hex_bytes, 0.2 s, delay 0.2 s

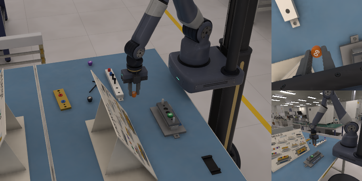R 3 1024 1422, 0 100 0, 96 0 29, 24. Base. Camera 1910, 1 58 81, 100 -1 0

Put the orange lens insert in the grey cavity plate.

62D97F7D1800800800FFF800800800
